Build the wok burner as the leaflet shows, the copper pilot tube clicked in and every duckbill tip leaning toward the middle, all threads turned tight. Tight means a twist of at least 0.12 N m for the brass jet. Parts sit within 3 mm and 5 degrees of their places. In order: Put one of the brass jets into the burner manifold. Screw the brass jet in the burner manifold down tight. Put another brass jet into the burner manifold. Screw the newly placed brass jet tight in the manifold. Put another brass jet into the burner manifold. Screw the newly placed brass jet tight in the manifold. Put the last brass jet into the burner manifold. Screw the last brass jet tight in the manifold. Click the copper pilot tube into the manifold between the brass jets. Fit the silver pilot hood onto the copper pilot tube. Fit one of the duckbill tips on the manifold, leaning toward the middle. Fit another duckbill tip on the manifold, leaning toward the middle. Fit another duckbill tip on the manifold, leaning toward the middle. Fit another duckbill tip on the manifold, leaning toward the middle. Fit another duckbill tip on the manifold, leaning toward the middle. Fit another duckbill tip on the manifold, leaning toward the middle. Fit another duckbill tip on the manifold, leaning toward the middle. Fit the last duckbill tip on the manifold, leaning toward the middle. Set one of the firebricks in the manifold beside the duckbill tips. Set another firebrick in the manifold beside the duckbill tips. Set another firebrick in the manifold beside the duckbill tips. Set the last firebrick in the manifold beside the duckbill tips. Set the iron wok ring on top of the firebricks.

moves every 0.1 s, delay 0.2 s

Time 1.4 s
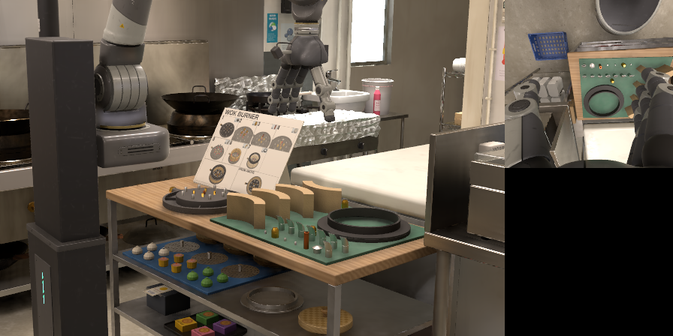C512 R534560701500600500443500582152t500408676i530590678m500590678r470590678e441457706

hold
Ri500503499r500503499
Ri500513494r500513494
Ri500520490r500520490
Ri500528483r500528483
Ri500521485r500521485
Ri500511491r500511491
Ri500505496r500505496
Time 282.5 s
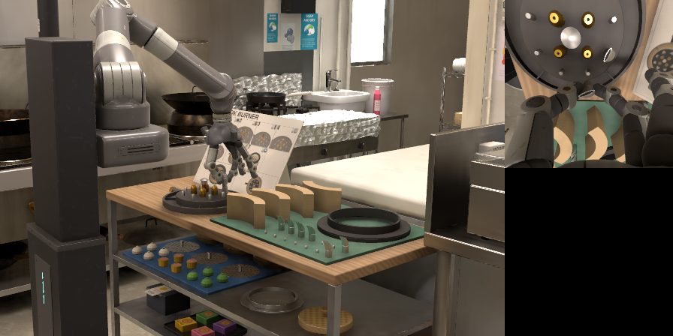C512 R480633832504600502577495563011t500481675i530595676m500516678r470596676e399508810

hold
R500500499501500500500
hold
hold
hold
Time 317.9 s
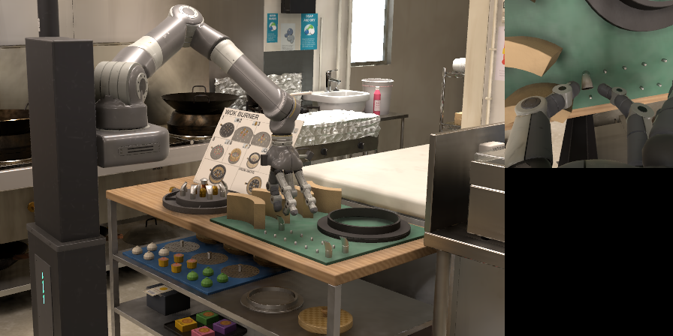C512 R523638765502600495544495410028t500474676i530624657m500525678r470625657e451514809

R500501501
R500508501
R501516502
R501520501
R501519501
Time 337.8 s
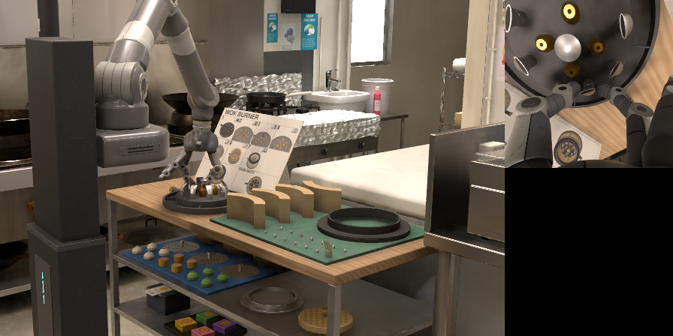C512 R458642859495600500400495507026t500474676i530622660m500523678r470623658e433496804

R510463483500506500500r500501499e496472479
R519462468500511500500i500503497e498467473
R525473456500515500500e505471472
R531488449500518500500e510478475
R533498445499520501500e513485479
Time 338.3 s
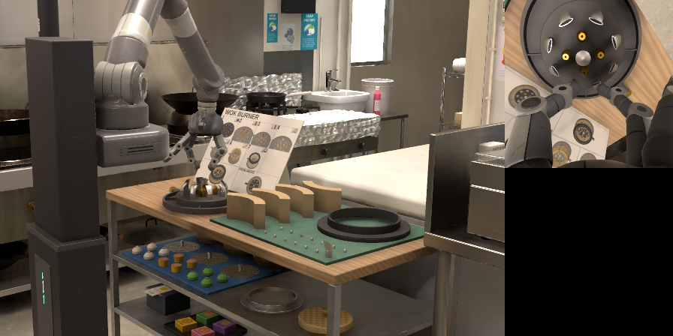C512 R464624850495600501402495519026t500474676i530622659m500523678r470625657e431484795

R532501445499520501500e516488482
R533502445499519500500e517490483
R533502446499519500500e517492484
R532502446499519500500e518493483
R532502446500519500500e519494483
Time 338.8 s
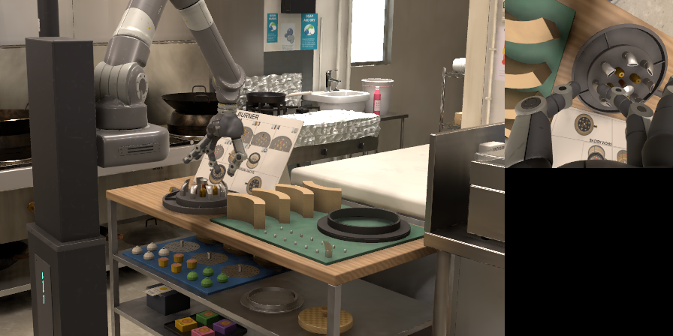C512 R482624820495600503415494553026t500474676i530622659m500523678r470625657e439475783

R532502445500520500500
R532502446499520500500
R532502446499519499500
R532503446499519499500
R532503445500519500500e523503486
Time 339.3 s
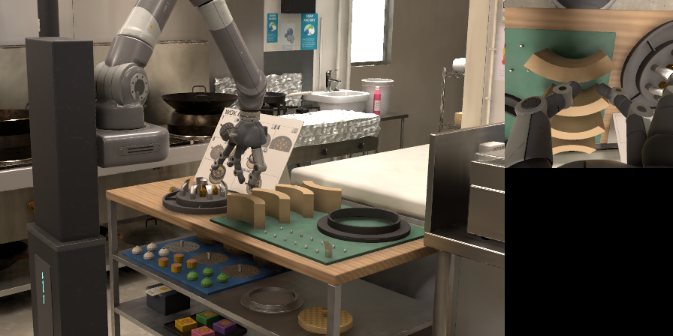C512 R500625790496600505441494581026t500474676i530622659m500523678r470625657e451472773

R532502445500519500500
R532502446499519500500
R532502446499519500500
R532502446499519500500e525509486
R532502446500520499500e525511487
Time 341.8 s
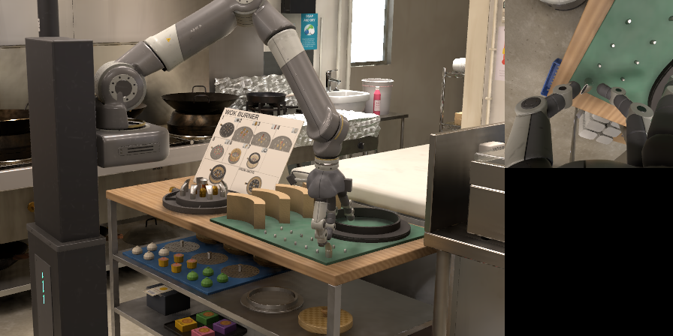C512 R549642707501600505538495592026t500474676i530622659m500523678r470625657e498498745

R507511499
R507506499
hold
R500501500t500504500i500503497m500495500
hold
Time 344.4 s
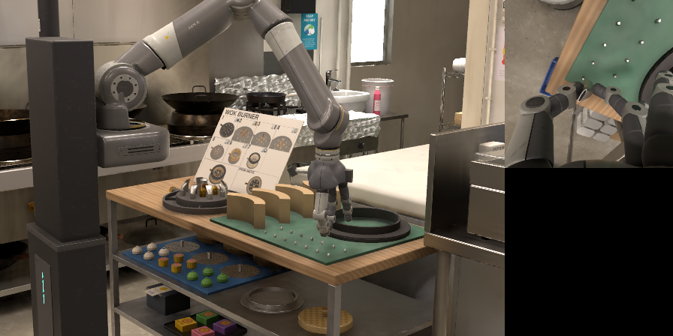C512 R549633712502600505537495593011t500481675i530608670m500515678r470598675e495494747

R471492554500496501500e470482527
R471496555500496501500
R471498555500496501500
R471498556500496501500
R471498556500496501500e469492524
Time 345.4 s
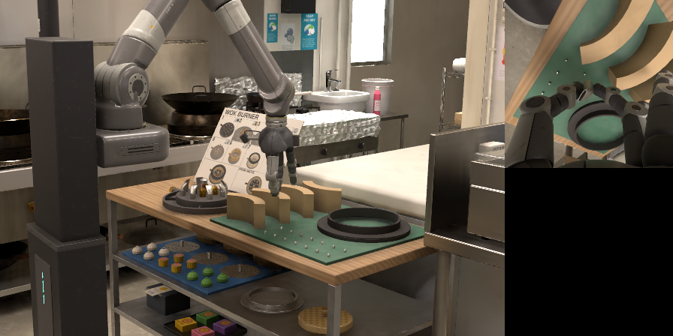C512 R517624771502600505523495597011t500481675i530608670m500515678r470598675e459476773

R471498555500496500500
R471497555500496500500
R470497555501496500500e470504518
R471498555501496500500
R471498555500496500500
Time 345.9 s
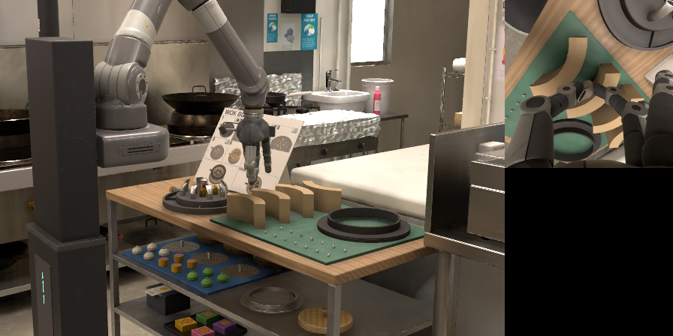C512 R501623801501600505516495599011t500481675i530608670m500515678r470598675e443476783

R471498555500496501500
R471497555501496501500e474511515
R471498554501496500500e474513516
R471501555500496500500
R472506554500496500500
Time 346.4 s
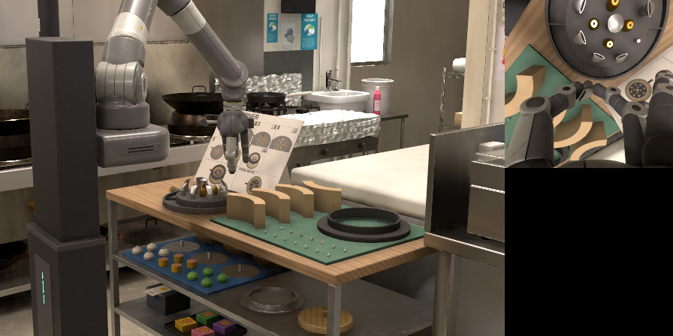C512 R485622831500600505509495599011t500481675i530608670m500515678r470598675e427481793

R475519547501496500500
R479530537501497500500
R488533522e497527519
R496527508
R500515500
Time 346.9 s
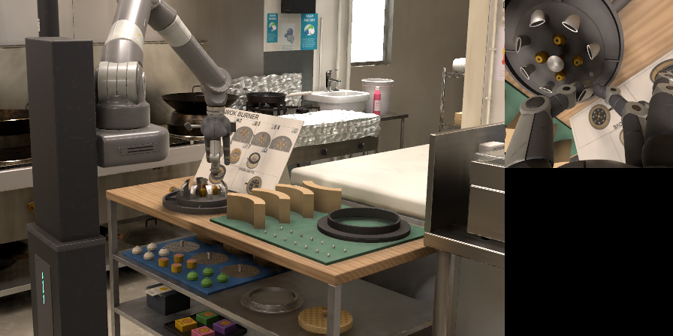C512 R471631856500600504502496600011t500481675i530608670m500515678r470598675e419493804

hold
R501500499
hold
hold
R500502499501499500500
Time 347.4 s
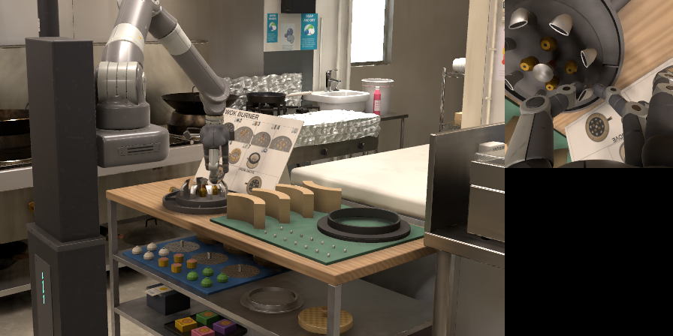C512 R471637857500600505502495600011t500481675i530608670m500515678r470598675e419498807

R500504500501498500500
R501505500
R501505500
R500505500
R500505500
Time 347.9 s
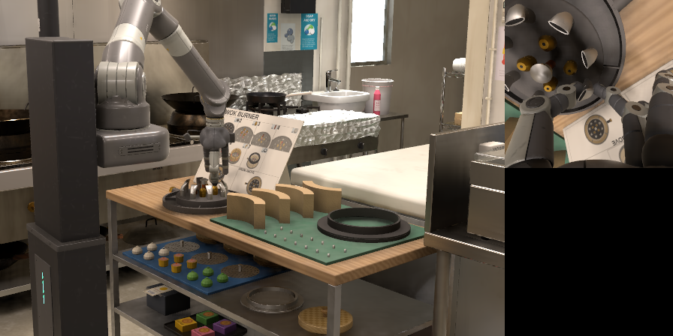C512 R471639857500600506500494600011t500481675i530608670m500515678r470598675e420499807

R500505500
R500505500
R500505500
R500505500
R500504500
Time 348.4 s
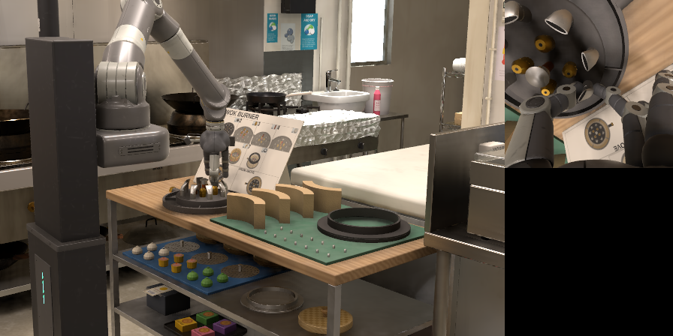C512 R471642857500600506500494600011t500481675i530608670m500515678r470598675e421501808

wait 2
R500500500t500505498m500492497
Rt500499500m500499500
Rt500498500m500501500
Rt500497500m500503500
Rt500497500m500504500
R500499500t500493500i500505497m500509500r500508496
Ri500508494r500515491
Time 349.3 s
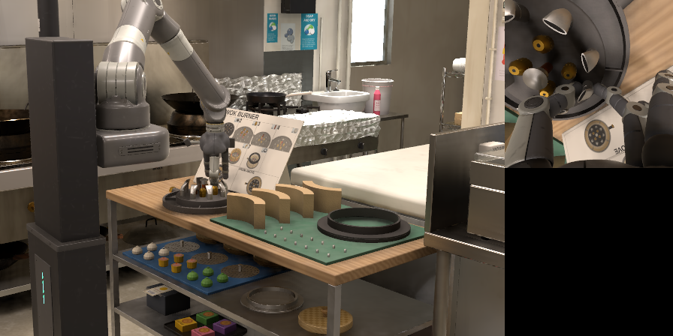C512 R471643857500600506500494600016t500478675i530608670m500517678r470598675e421501809

Ri500506495m500506500r500519488
Ri500511491r500515489
Ri500511491r500511492
Ri500511491r500508493
Ri500505496
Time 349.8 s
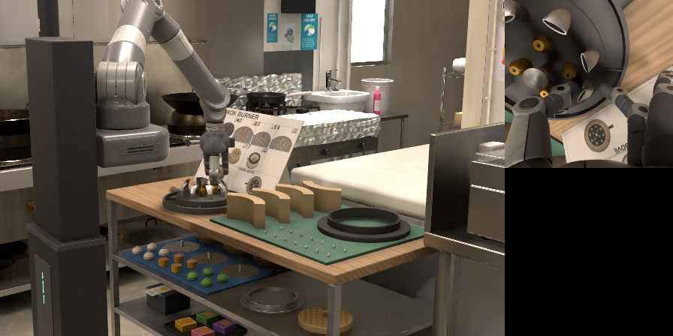C512 R471643857500600506500494600031t500472675i530612668m500526678r470616664e421501809

R500500499i500505496r500503497
R499497498i500505496r500505496
R499492497i500505495
R499481497i500503497r500503497
R499470497500502501500i500504497
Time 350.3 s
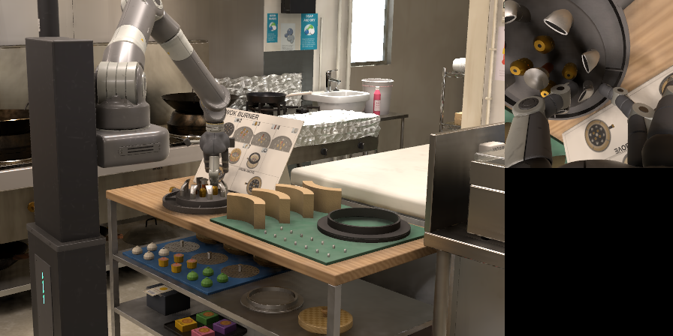C512 R471642857500600506500494600032t500471675i530622660m500526678r470622659e421501808

R500461488499512501500i500503497e484477485
R501459475498524500500i500503497e475476482
R500467465497535500500e474480483
R500479459496541501500e477487487
R501486462496538502500e481492491
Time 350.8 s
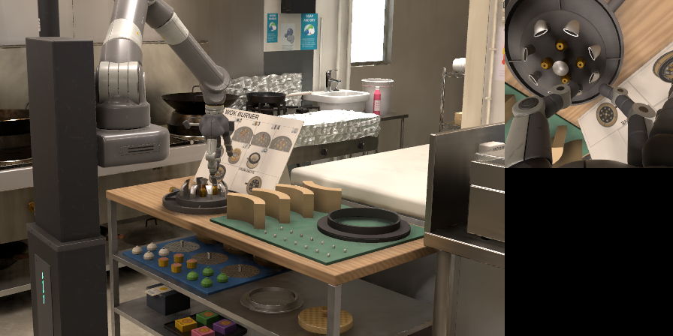C512 R471626851500600505519495598032t500471675i530624657m500526678r470625657e415490801

R501489469497530502500
R500494483498517501500
R500499494
hold
R500501500499500500500
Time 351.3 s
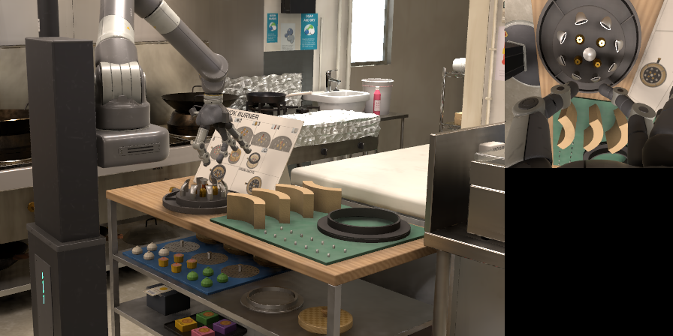C512 R471618834500600501571499571032t500471675i530625657m500526678r470625657e406484795

R500500500
hold
Rm500501500
Rt500491504i500495504m500509503r500495504
Rt500470507i500485512m500530506r500484512
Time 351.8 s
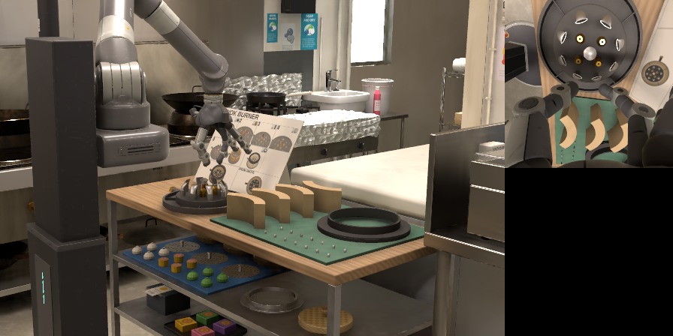C512 R471618834500600500571500571032t500471675i530625657m500526678r470625657e406485796

Rt500450504i500474518m500544504r500474518
Rt500446497i500472517m500552497r500472517
Rt500463494i500479510
Rt500481495m500520495r500489505
Rt500489496i500496501
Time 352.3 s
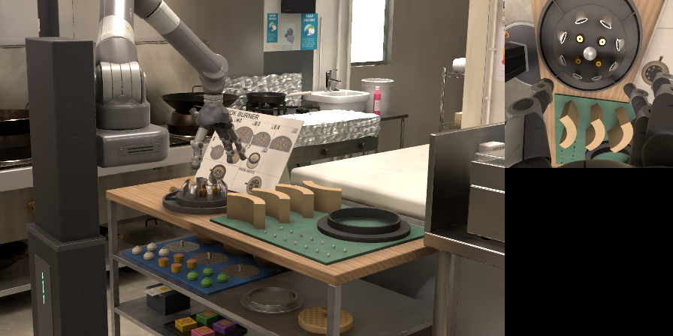C512 R471618834500600500571500571134t500421681i530597676m500578682r470597675e406485796

hold
R501500499t500501498i500495500m500497499r500495500
R504501493t500511500i500487501m500489500r500488500
R508502487500501500500t500512500i500488500m500489500r500489500
R510502484t500510500i500489500m500489500r500489500
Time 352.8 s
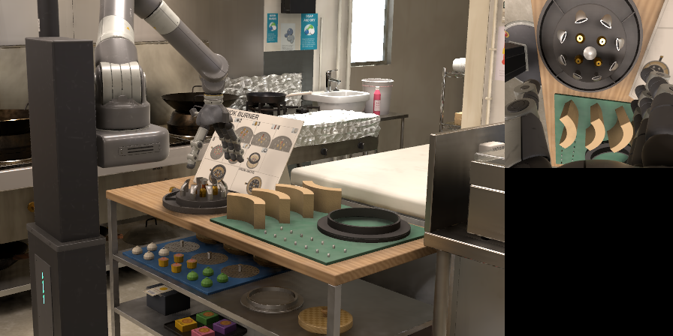C512 R472618833500600500571500571152t500410676i530587678m500587679r470587679e406485796

R511502483t500508499i500489499m500490499r500489499
R513503479500501499500t500507499i500489499m500490499r500490499
R516504475501502499500t500506500i500489500m500490500r500489500e511497498
R518504473t500507500i500487500m500488500r500488500
R518504472500502500500t500508500i500487500m500488500r500488500
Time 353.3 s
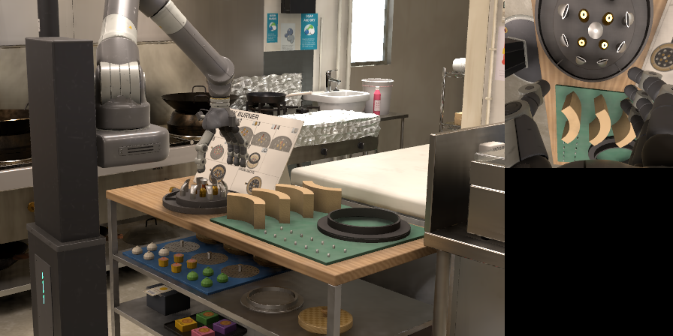C512 R478619823500600500572499569120t500425676i530567678m500569678r470568678e411483795

R518504472500502499500t500509500i500488500m500489500r500488500
R518504472500502499500t500510500i500488500m500488500r500488500
R518504472t500510500i500488500m500488500r500488500
R518505472500501499500t500510500i500488500m500488500r500488500e518499498
R517505473501502499500t500511500i500488500m500488500r500488500e518500498
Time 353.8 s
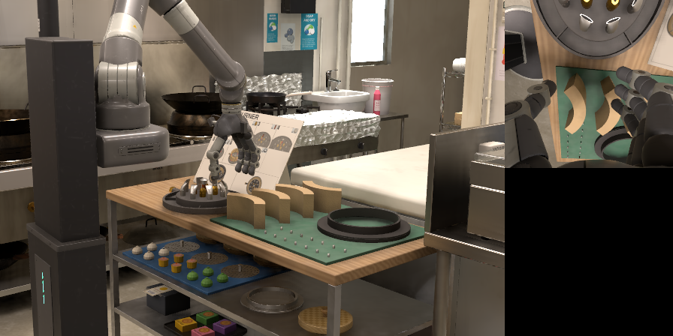C512 R488622808501600501574498567092t500436676i530548678m500551678r470550678e420480793

R517506473t500511500i500495500m500488500r500489500
R517506473500502500500t500511500i500495500m500495500r500495500
R516506474t500511500i500496500m500495500r500496500
R512507480500501499500t500512500
R508507487t500512500i500498500
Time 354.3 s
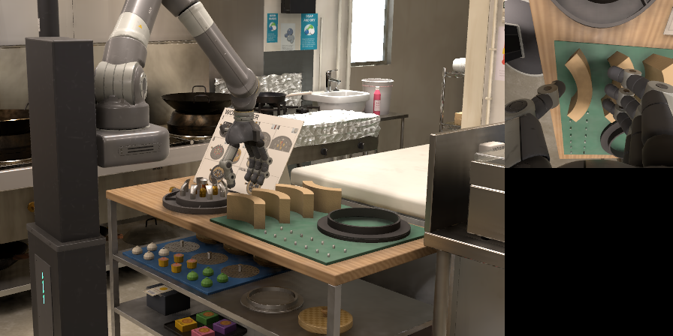C512 R497625793502600502576497565062t500451676i530536678m500536678r470536678e432480791

R506507490t500503499i500498500m500497500r500497500
R506507491500501500500t500503499i500500501m500499500r500499500
Rt500503499i500499500m500499500r500499500
R501501499t500508499i500497499m500497499r500497499
Rt500501500i500500499m500500499r500500499
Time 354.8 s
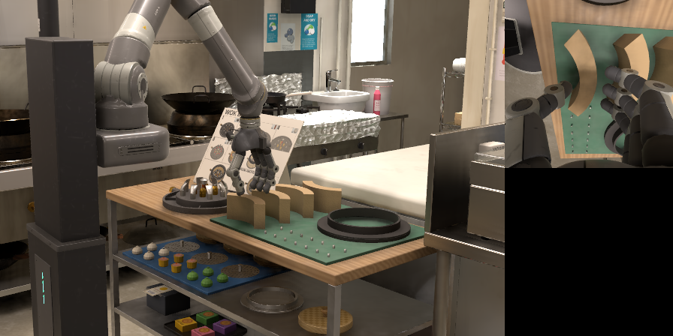C512 R501629786502600502577497563048t500461676i530533678m500533678r470533678e440481790

R500500500t500501500i500501500m500501500r500501500
R500501500t500499501
R500508500
R500515500e507510507
R500518500m500501500e509512508
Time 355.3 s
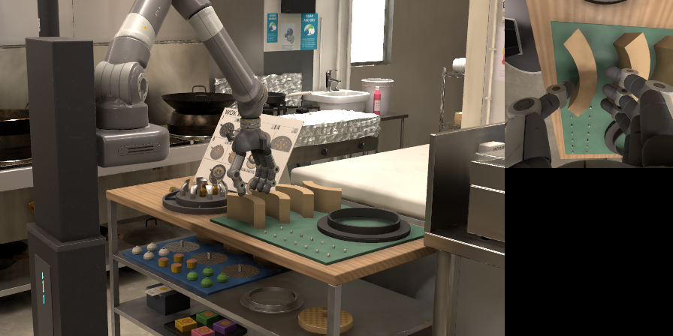C512 R501630786502600502577497564045t500464676i530533678m500533678r470533678e440481790

R499518500t500504500i500496500m500496500r500496500e510511507
R500515499t500513500i500488500m500488500r500489500
R500511500r500489500
R500506500t500513500i500488500m500488500r500488500
Rt500504498i500500499m500499499r500500499
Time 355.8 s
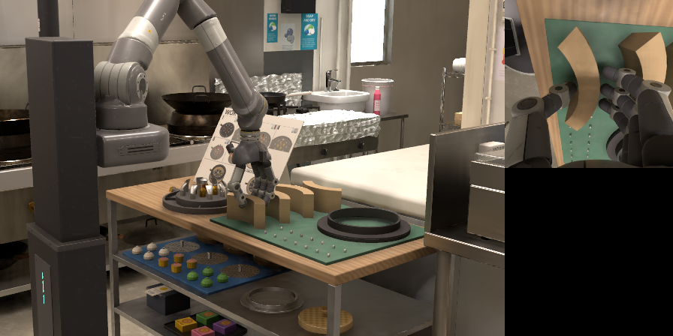C512 R501639786502600502577497563032t500471676i530526678m500526678r470527678e445487794

Rt500514494i500497498m500493497r500497498
Rt500523489i500491496m500487495r500492496
Rt500525489i500489496m500485495r500489496
Rt500526489i500487496m500482494r500487496
Rt500525489
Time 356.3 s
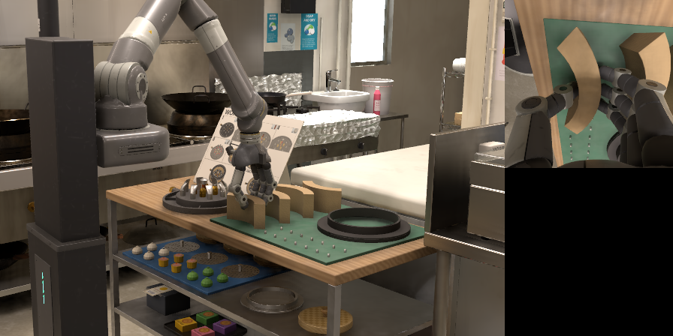C512 R501640786502600502577497564027t500475675i530522677m500525678r470522677e446488794

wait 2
R501497500
R501493500
R500483500
R498472501
R496458504500498500500
R493451509500494500500e466474483
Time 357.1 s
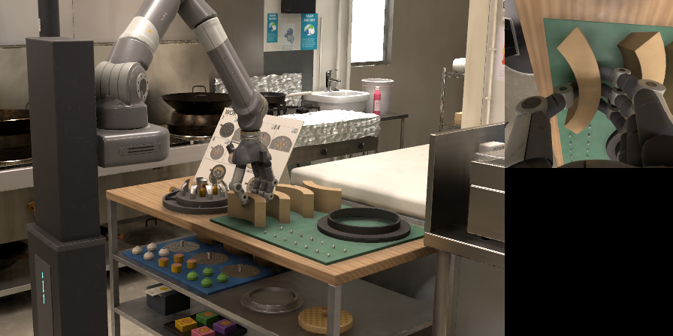C512 R502637786503600502577497564026t500476675i530522677m500525678r470522677e445486793

R486454518500489500500e463478483
R479463528499483500500e465481483
R473475536499479500500
R470484541499476501500
R469493543499474501500
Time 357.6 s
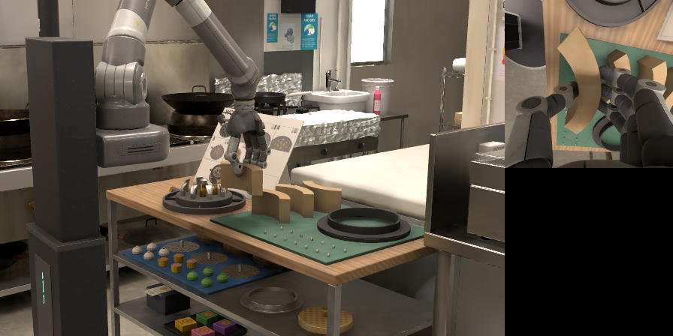C512 R496615794503600503566496575026t500476675i530522677m500525678r470521677e428473784

R469497543500474500500e485501502
R468498542500475500500e486503504
R468498542500475501500e489504504
R468498542501474501500e490505505
R469498542501474500500e491505506
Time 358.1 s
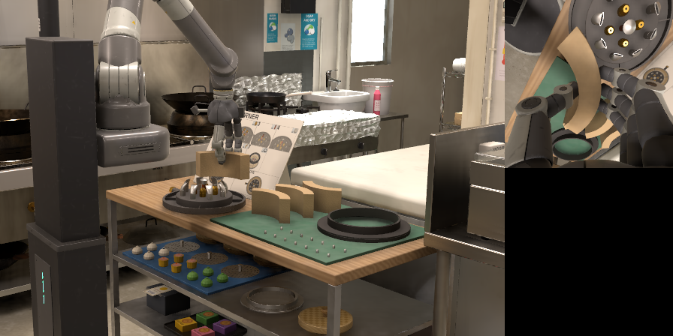C512 R479612817501600503524497597026t500476675i530522677m500525678r470521677e417471782

R468497543500475500500e492506507
R468497542500475500500e493508508
R469498542501474500500e493509509
R469498541501475500500
R470500540501476500500
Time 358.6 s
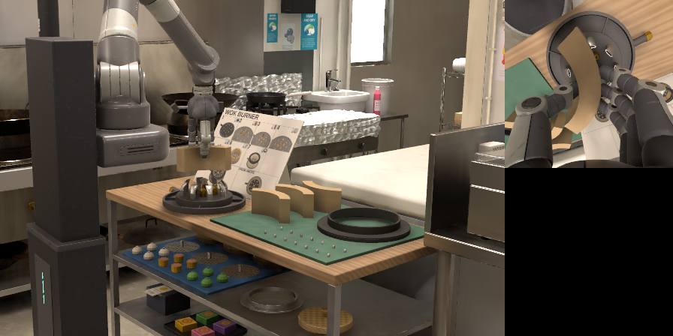C512 R461612841499600503475497597026t500476675i530522677m500525678r470521677e412475786

R473502537500478500500
R480505527500484501500
R488507516501490501500
R496504506
R499499501501499500500
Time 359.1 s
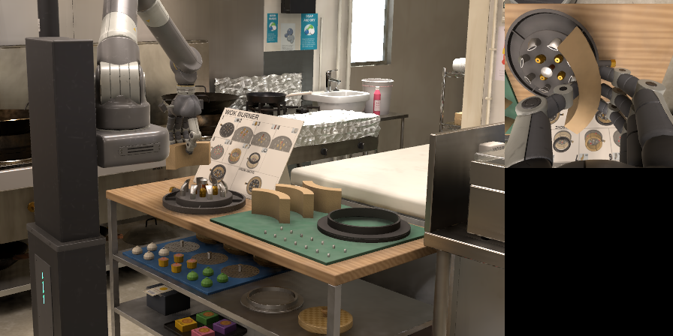C512 R446614861498600502437497578026t500476675i530522677m500525678r470521677e410482793

R500496499
hold
hold
hold
R501497499
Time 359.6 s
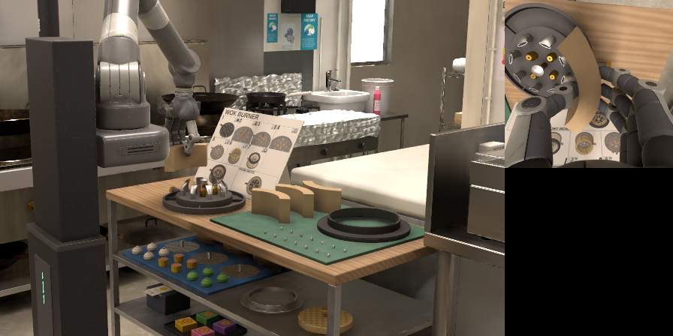C512 R445615863497600503434496575026t500476675i530522677m500525678r470521677e410483794

Rm500482494r500489497
hold
R500497499
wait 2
R501510499e497508507
R502522499499500500500e499514513
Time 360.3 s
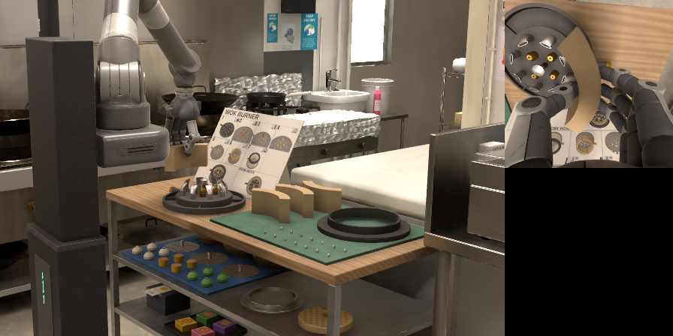C512 R445615863497600503434496575026t500476675i530522677m500525678r470522677e410482794

R501529499
R501529499
R501527497
R502522497
R501512499
